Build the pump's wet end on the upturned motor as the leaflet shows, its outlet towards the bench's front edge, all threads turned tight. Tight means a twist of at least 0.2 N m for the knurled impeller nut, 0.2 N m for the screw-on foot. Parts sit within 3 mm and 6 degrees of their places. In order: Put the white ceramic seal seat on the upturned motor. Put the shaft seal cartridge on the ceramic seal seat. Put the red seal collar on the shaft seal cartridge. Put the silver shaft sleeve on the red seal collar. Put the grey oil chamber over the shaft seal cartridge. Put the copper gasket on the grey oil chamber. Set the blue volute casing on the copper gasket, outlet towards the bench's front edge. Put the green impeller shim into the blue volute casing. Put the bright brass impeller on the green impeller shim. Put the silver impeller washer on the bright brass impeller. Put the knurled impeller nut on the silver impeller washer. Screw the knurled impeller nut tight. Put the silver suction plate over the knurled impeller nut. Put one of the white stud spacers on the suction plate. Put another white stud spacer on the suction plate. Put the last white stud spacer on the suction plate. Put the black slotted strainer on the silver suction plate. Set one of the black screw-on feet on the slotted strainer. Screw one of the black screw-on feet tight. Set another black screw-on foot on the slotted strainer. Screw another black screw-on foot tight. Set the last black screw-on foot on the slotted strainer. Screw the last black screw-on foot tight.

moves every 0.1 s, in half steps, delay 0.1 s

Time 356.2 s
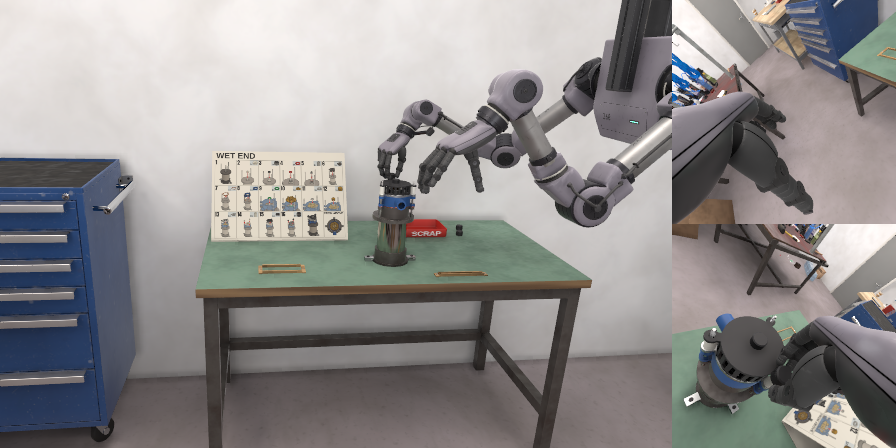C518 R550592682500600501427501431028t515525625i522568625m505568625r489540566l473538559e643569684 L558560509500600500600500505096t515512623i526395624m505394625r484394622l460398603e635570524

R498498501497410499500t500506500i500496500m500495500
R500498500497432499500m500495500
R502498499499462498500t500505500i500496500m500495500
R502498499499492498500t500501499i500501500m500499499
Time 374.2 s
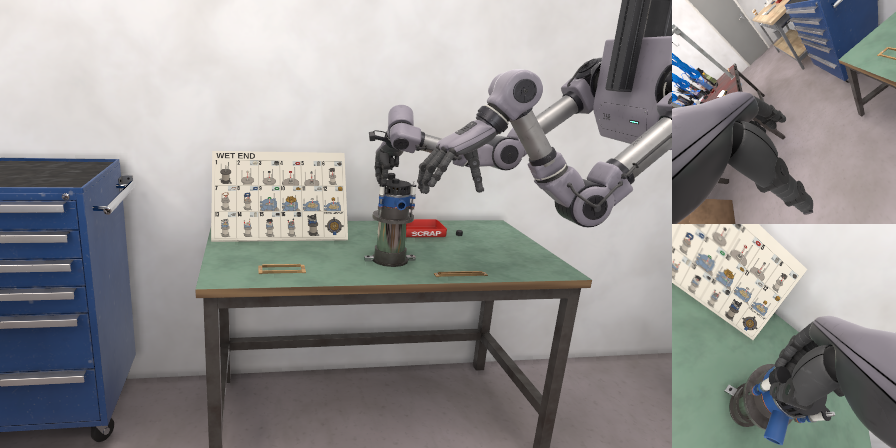C518 R539591659500600499493501600019t514529624i522563625m505562625r488543556l472540550e622562630 L558560509500600500600500505096t515512623i526395624m505394625r484394622l460398603e635570525

R498502496502576499500
R501502497500542500500t503514496m500491496
R501502497498516501500
hold
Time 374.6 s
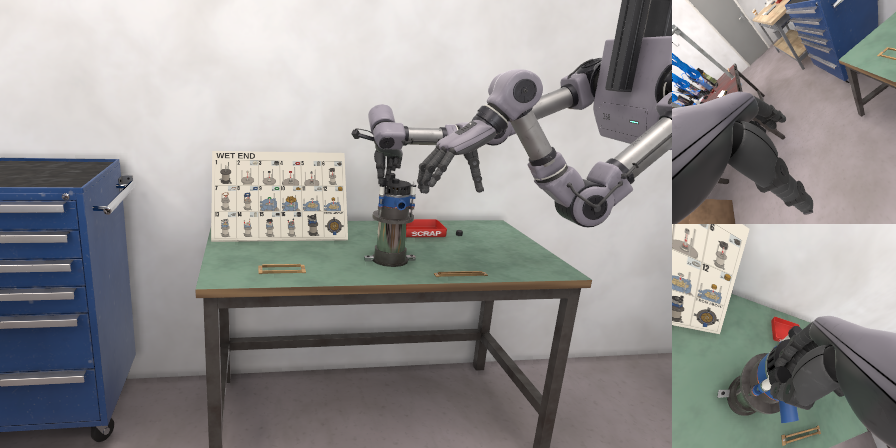C518 R539591659500600500537500593019t514529624i522563625m505562625r488543556l472540550e611544631 L558560509500600500600500505096t515512623i526395624m505394625r484394622l460398603e635570524

Rt503515496i499492498m500490496
Rt502512497i500494498m500492497
R498500496500498500500t501504499i500498499m500497499
R498500496500492500500t500499500i500501500m500501500
R498502496500472500500
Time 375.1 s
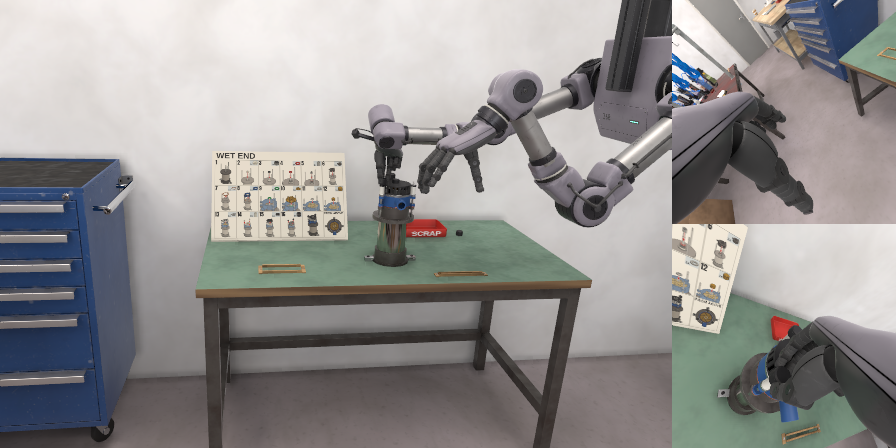C518 R539591659500600500536500593020t515529624i522564625m505563625r488543556l472540550e611544631 L558560509500600500600500505096t515512623i526395624m505394625r484394622l460398603e635570524

R498502496500448500500t500499500i500501500m500501500
R501502497500416500500t500499500
R501500497500396500500t500497500i500503500m500502500
R502500499500382500500m500502500
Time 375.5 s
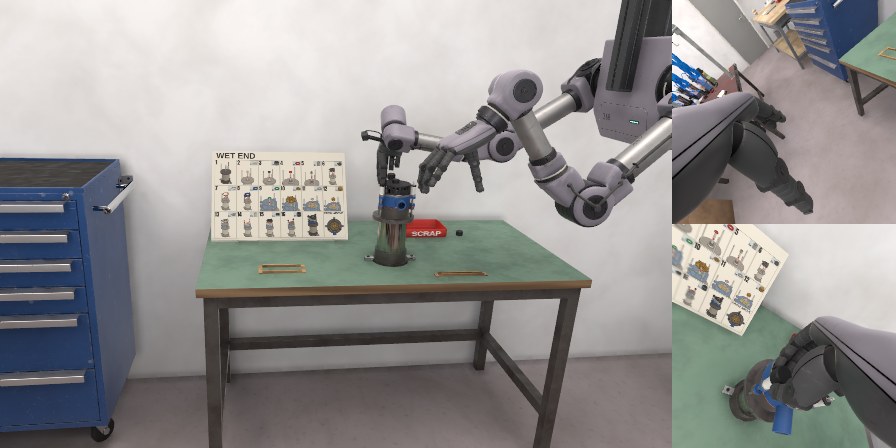C518 R539591658500600500494500600023t515528624i522566625m505565626r488543556l472540550e618556630 L558560509500600500600500505096t515512623i526395624m505394625r484394622l460398603e635570524

R502500499500380500500m500502499
R503500501501384502500
R503498501499382503500m500501500r500499502l500499502
R503498501498382501500r500499505l500499504
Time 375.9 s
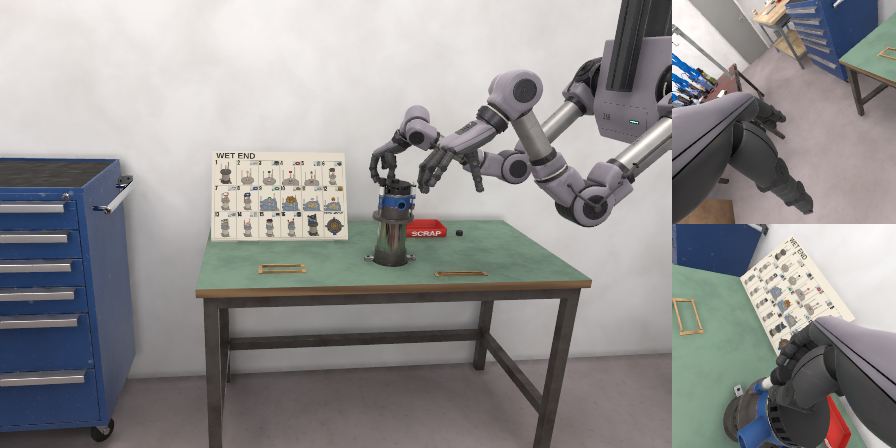C518 R539591658501600501422500562028t515525624i522568625m505567625r488543556l472540550e632572634 L558560509500600500600500505096t515512623i526395624m505394625r484394622l460398603e635570524

R501498502498384501500r500499505l500499505
R501498502498382501500r500499505l500499505
R501500502498382501500r500499505l500499504
R501498502498384501500r500499504l500499504
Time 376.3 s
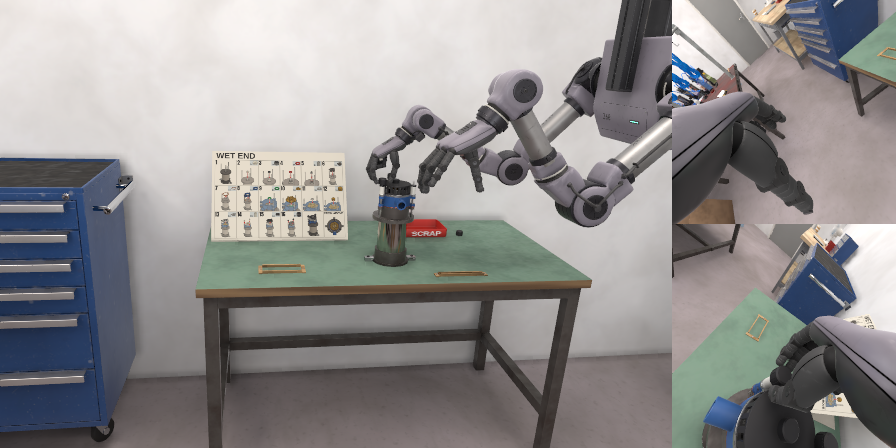C518 R540591658500600501401500484028t515525624i522568625m505568625r489541562l473538556e636576650 L558560509500600500600500505096t515512623i526395624m505394625r484394622l460398603e635570524

R501498502497384499500t500502500i500498500m500498500r500499503
R499498503497384499500t500505500i500495500m500495500
R499498503497388499500m500495500
R499496503497404499500t500502500i500499500m500499500
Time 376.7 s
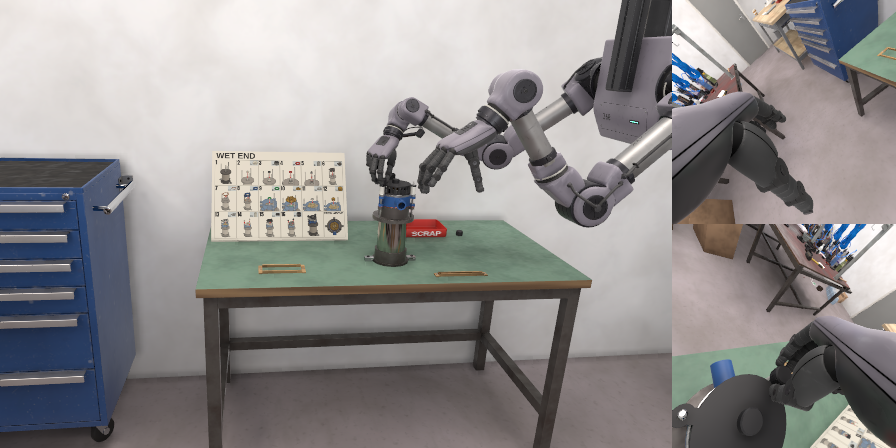C518 R540591658499600501445501417023t515528624i522565625m505565625r489540566l473538559e628566663 L558560509500600500600500505096t515512623i526395624m505394625r484394622l460398603e635570524

R500496500497432499500t501505499i500498499m500499499r500500499l500500499
R502498499499480498500t501509497i500496498m500497498r500500497l500500497
R502500499499530498500t501510497i500495498m500496498
R502502499499572498500t500511497i500494499m500495499r500500497
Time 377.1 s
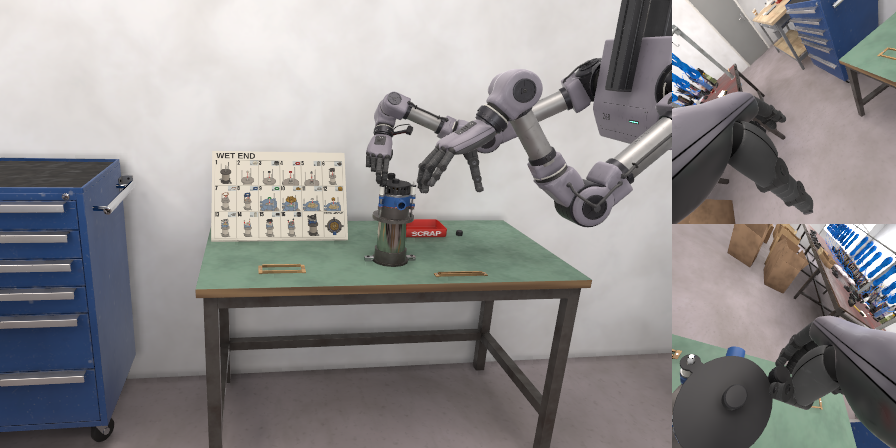C518 R540591659499600500470500405020t515529624i522564625m505564625r489540563l473538557e620557664 L558560509500600500600500505096t515512623i526395624m505394625r484394622l460398603e635570524

R502500499500594500500m500495499r500500497l500500498
R501500497500604500500t502510498l500500498
R501500497500604500500r500500497l500500498
R499500498500606500500m500495498r500501497l500501498
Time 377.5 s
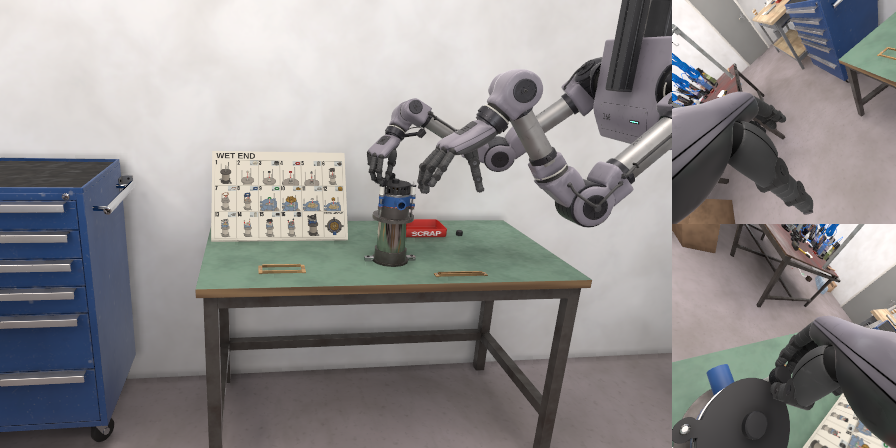C518 R540591658500600500421500438020t514529624i522564625m505564625r489540560l473538555e630568663 L558560509500600500600500505096t515512623i526395624m505394625r484394622l460398603e635570524

R499502498500604500500
R499502498500606500500r500501498l500501498
R499500498502604499500
R498502496502604499500
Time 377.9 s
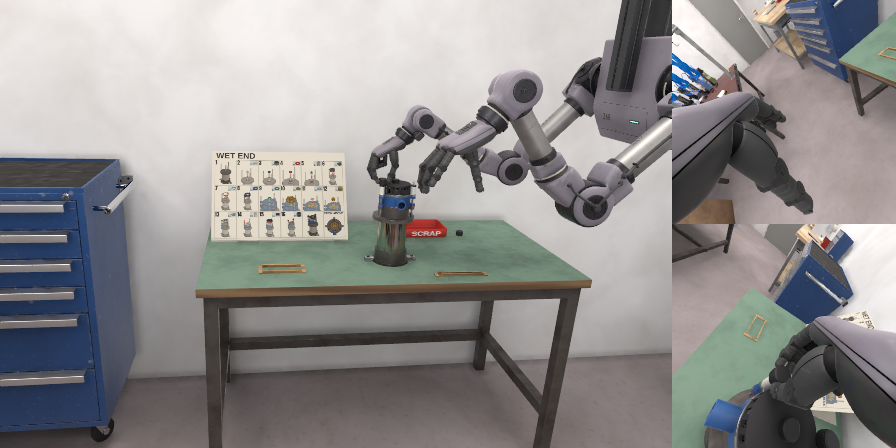C518 R540591658500600499400500507019t514529624i522564625m505563625r488541557l473539553e636576650 L558560509500600500600500505096t515512623i526395624m505394625r484394622l460398603e635570524

R498502496504606498500t502511497r500501499l500501498
R498500496504606498500
R499500498502604499500
R497500499502606499500
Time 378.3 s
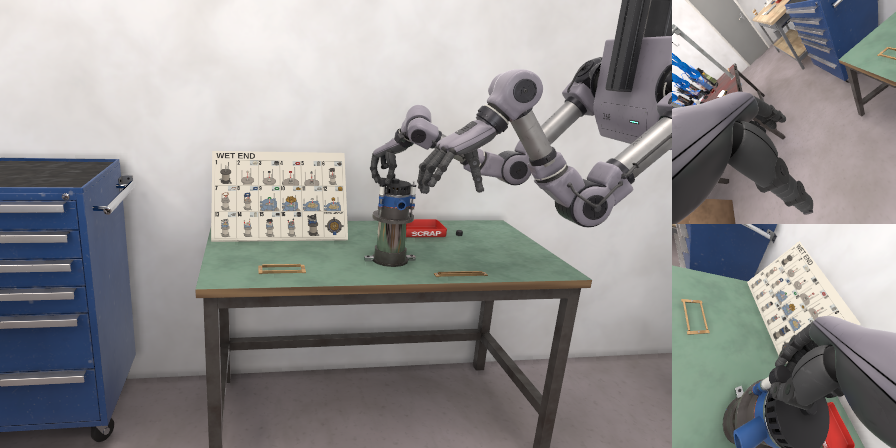C518 R539591658500600499432501573019t514529624i522564625m505563625r488542556l472540551e633573635 L558560509500600500600500505096t515512623i526395624m505394625r484394622l460398603e635570525

R497500499502604499500
R497500499502606499500
R497500499502602499500
R497500499501586497500
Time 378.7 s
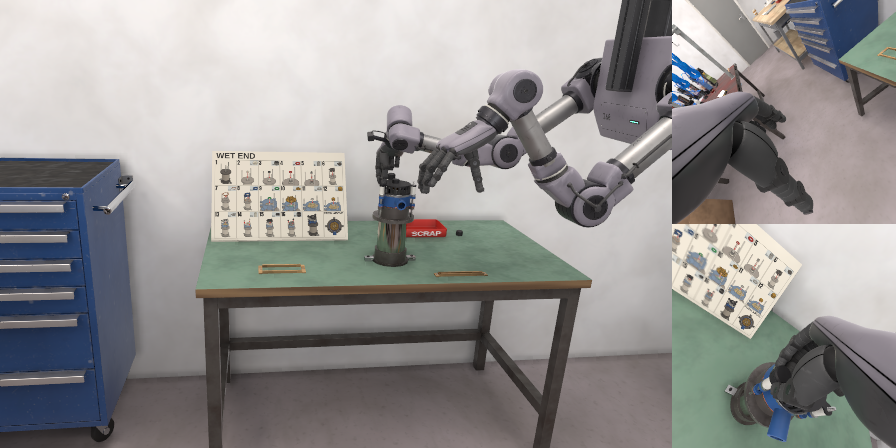C518 R539591658499600500498500600019t514530624i522564625m505564625r488542556l472540551e622561630 L558560509500600500600500505096t515512623i526395624m505394625r484394622l460398603e635570525

R497500499501566497500
R500500500499538498500
hold
hold
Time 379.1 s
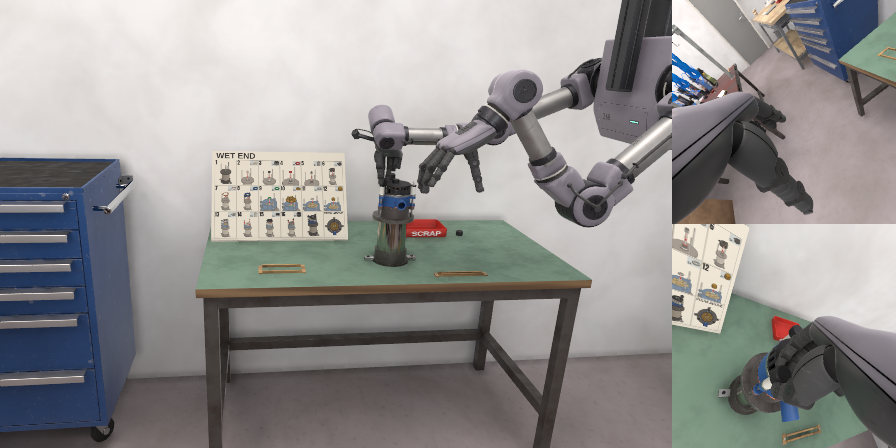C518 R539591658500600500537500593019t514530624i522564625m505564625r488542556l472540551e611544631 L558560509500600500600500505096t515512623i526395624m505394625r484394622l460398603e635570524

hold
R499500498500498500500t502505499i500497499m500498499
R499500498500492500500t499500500i500499500m500500501
R499500498500472500500t500499500i500501500m500501500
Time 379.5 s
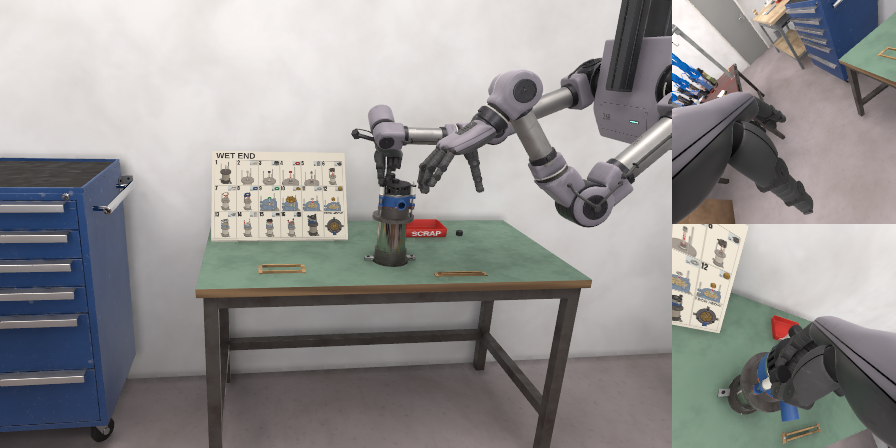C518 R539591658500600500537500593020t514530624i522564625m505564625r488542556l472540551e611544631 L558560509500600500600500505096t515512623i526395624m505394625r484394622l460398603e635570524

R499500498500446500500
R501500497500416500500t500499500i500501500m500501499
R502500499500396500500t500499500i500501500
R502500499500386500500t500497500i500502500m500502500
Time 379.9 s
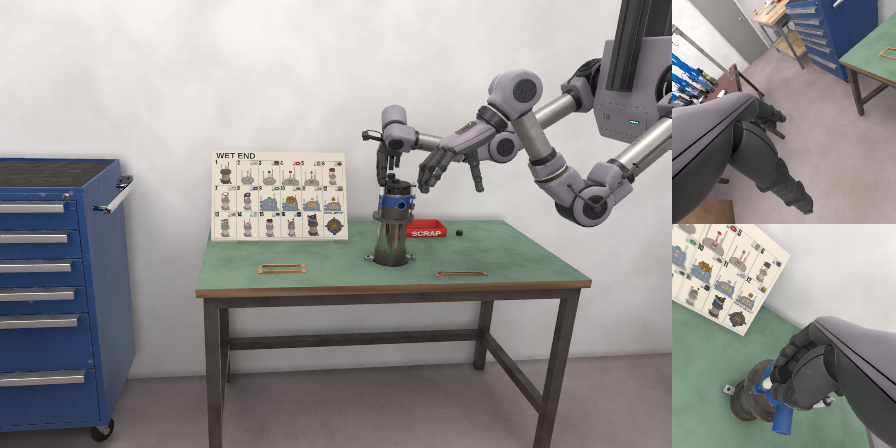C518 R539591658500600500493501600023t514528624i522566626m505567625r488542556l472540551e619557630 L558560509500600500600500505096t515512623i526395624m505394625r484394622l460398603e635570524

R503502501500384500500m500502500
R503500501501382502500
R503500501501382502500i500501500r500499502l500499502
R501500502501384502500t501500500r500499505l500499504
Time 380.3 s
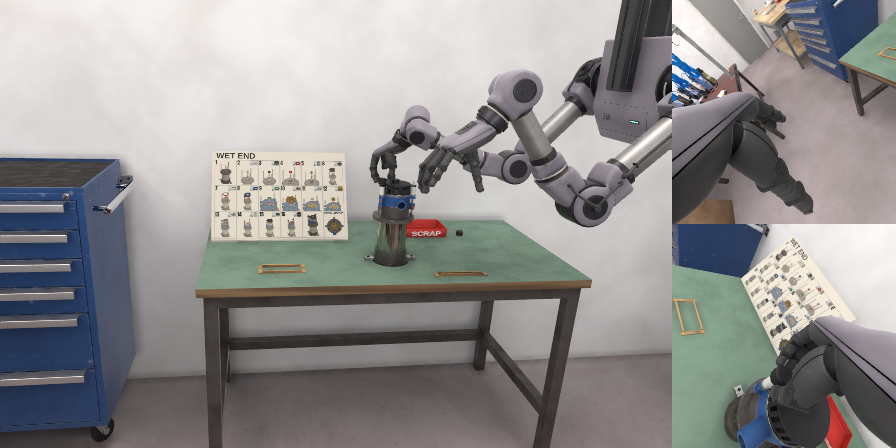C518 R539591658500600500422500562028t514526624i522568626m505569625r488542556l472540551e632573634 L558560509500600500600500505096t515512623i526395624m505394625r484394622l460398603e635570524

R501500502500384500500r500499505l500499505
R501498502497384499500r500499506l500499505
R501500502497382499500r500499505l500499504
R502498504497382499500l500499504
